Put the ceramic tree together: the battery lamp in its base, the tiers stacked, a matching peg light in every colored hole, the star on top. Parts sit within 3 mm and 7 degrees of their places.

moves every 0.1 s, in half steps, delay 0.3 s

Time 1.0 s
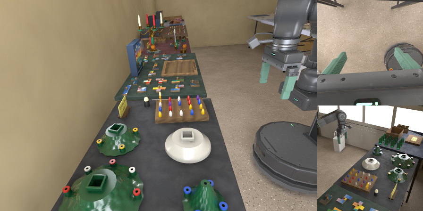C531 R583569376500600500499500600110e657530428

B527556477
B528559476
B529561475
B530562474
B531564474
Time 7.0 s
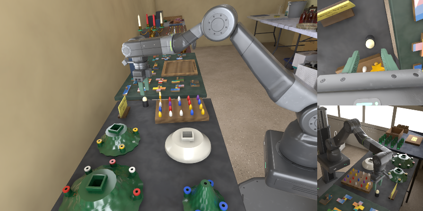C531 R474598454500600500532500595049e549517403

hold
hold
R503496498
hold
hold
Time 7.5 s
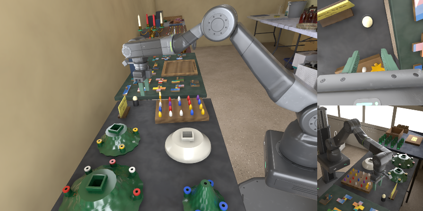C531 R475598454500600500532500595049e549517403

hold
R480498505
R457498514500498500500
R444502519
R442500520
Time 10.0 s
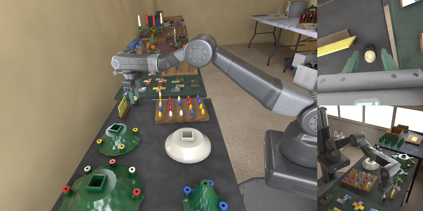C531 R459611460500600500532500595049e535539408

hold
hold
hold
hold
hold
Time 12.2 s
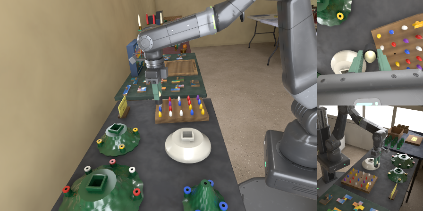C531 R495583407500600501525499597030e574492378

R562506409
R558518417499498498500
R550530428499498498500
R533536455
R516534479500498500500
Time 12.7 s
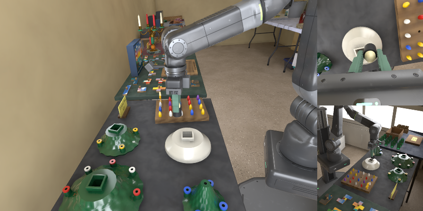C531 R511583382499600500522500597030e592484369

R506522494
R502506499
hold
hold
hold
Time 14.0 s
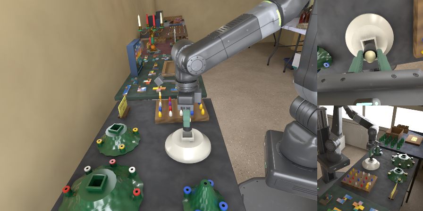C531 R517591373500600500521500598030e595483366

R500510500
hold
hold
hold
R502508499
R503516498498500501500
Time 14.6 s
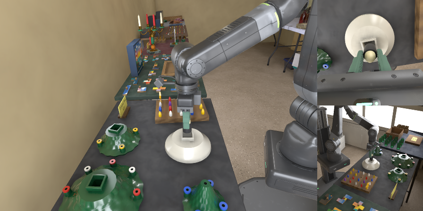C531 R517593373500600500521500598030e594484366

R502516499
R503512501
R503512501
R500512500
R500508500
hold
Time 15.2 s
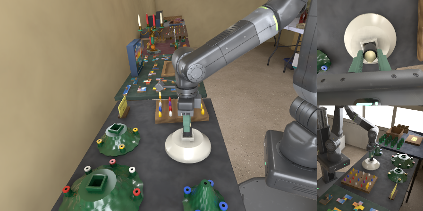C531 R517597373500600500521500598030e592484366

hold
hold
R503510501
R503520501
R501522502
R500516500500500500517
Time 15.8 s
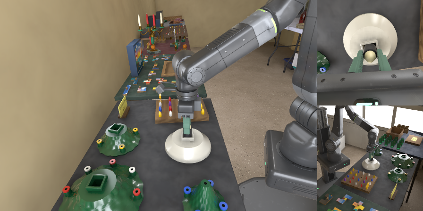C531 R517599373500600500521500598030e591485365

R500508500
hold
hold
hold
hold
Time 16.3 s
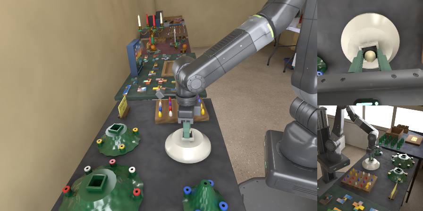C531 R517603373500600500521500598030e588486365

hold
hold
R503496501500500500515
R502474499
R496452498
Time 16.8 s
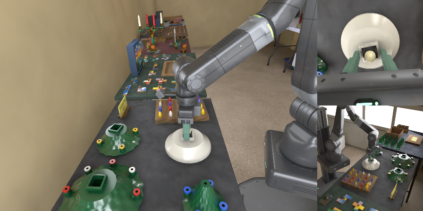C531 R517603373500600500521500598047e588486365

R480440486
R460442472500498500500
R440454459500496500500
R425468449500496500500
R420478443500496500500
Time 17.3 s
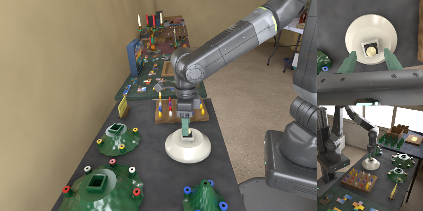C531 R514593371500600500521500598062e592485365

R420484443500496500500
R418490444500496500500
R417492442498496501500
R417492442498496501500
R418492444
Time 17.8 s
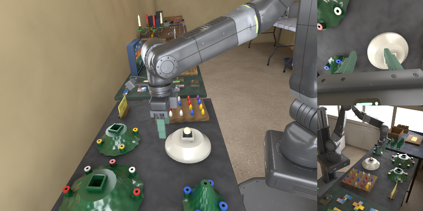C531 R495586358500600500517500598062e580489360

R420494443501496502500
R420498443
R420506443498496501500
R421514445498496501500
R429524451498496501500
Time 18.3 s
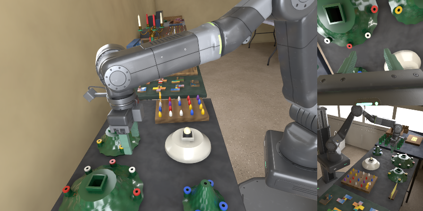C531 R472584342500600500514500599062e561501351

R443534459
R464536475499498503500
R484530489
R496514498
R501504502500500500500
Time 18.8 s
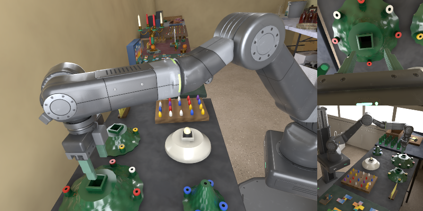C531 R451591327501600500511500599062e541523341

hold
hold
hold
hold
R503496501
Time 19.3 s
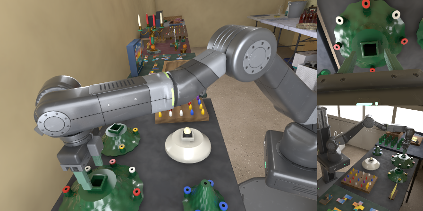C531 R449594326500600500510500599062e540525341

R504496500
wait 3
R503516501
R503534501
R503538501
R501528502
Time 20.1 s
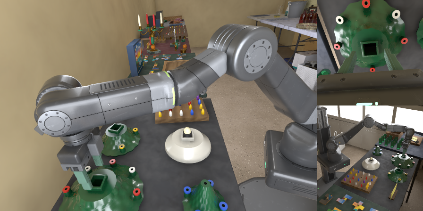C531 R450594326500600500510500599062e541524341

hold
R503502501
R503498501500500500460
R503498501500500500460
R503498501500500500460
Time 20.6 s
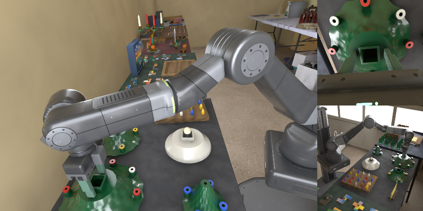C531 R450602326500600500510500599062e540526340

hold
R503498501500500500460
R501498502500500500490
R501498502500500500490
R501498502500500500490
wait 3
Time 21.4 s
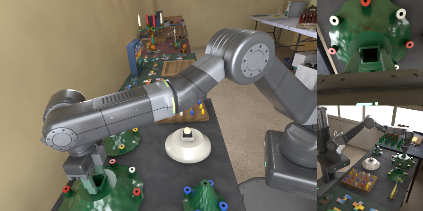C531 R450602326500600500510500599043e540526340

hold
R505472504
R512446509
R532422523
R550416538
R564422548
R571436553
R575446555500498500500
R578450556
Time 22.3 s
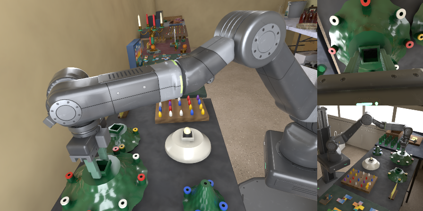C531 R457587332500600500510500599043e550512346

R581454554
R583458553
R584464555
R584470555
R587476556
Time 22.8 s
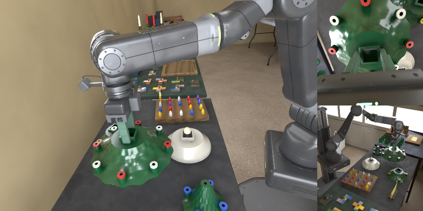C531 R478575347500600500509500600043e570495355

R587482556
R587490556
R587498556
R579510551500500500500
R565522543
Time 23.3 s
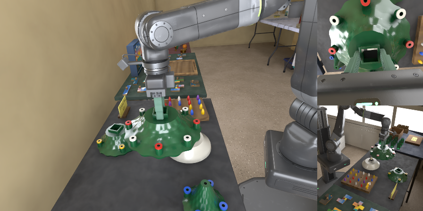C531 R498570361500600500509500600043e588486362

R541528527
R521524511
R507512503
hold
hold
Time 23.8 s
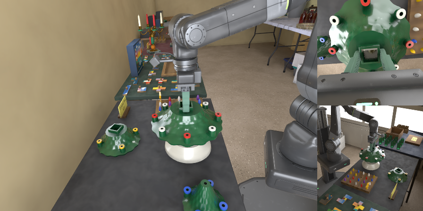C531 R517576373500600500509500600043e602482367

R503494501
R503498501
R503510501
R502524499
R502534499
R503534501
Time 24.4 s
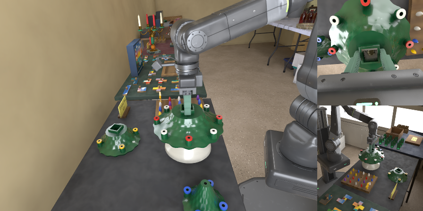C531 R517578373500600500509500600043e602482367

R503526501
R501514502
R503510501
R503510501
R502506499
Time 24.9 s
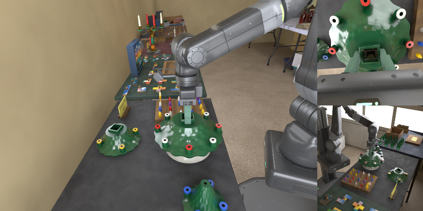C531 R517588373500600500509500600043e597483366

R502502499
R503500501
hold
R501496502
hold
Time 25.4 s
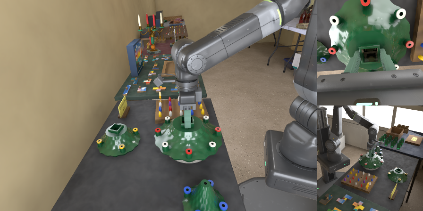C531 R517591373500600500509500600043e596483366

hold
hold
R503500501498500501516
hold
hold
R502500499500500500500
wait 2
R501486502
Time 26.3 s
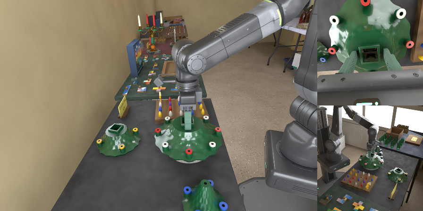C531 R517591373500600500509500600059e596483366

R501464502
R489448504500502500503
R467446508500504500500
R440456512500508500500
R417472517500510500500
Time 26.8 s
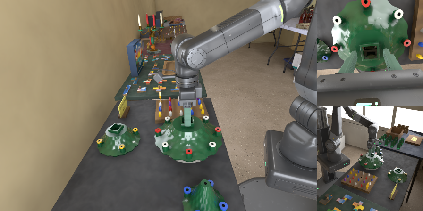C531 R516584373500600500510500600059e598483366

R406486519500512500500
R403496521500512500500
R403504521500512500500
R403512521501512502500
R403516521501510502500
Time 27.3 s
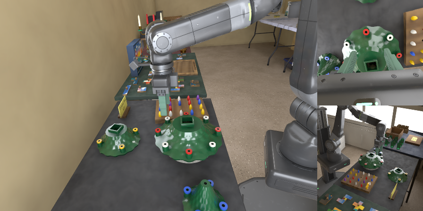C531 R497577377500600500518500598062e586486367

R405518520498510501500
R407522520498512501500
R409528519501512502500
R415534518501510502500
R428542515501510502500
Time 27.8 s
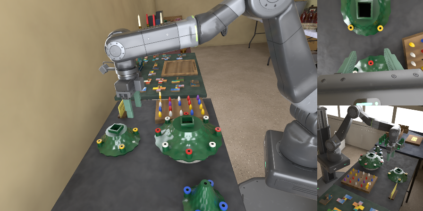C531 R467582383501600499530500595062e556503368

R451542511499508503500
R474536506499504503500
R490522503
R501510502
R503500501
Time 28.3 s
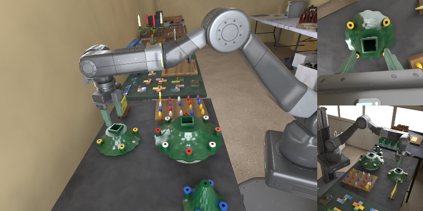C531 R450593386500600500537500593062e540519370

hold
hold
R503518501
R503536501
R503536501
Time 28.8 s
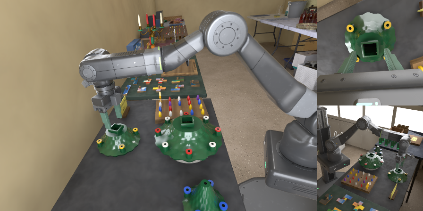C531 R450595387500600500537500593062e540519370

R503526501
R503514501
hold
hold
R503498501500502500460
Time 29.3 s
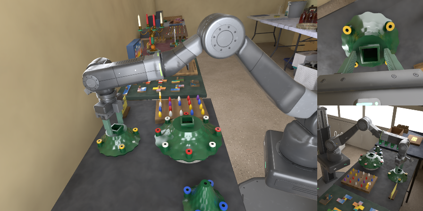C531 R450603387500600500537500593062e538521370

R503498501500502500460
R503498501500500500460
hold
R501498502500500500460
R501498502500500500490
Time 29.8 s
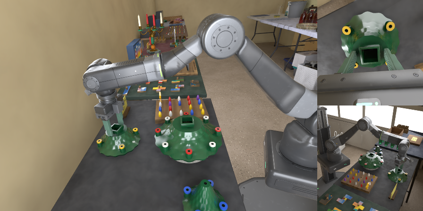C531 R450603387500600500538500593059e538521370

R503498501500500500490
R503498501500500500490
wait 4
R507470503500498500500
R515440505500496500500
R540418513500494500500
R566416521500492500500
R582424528500490500500
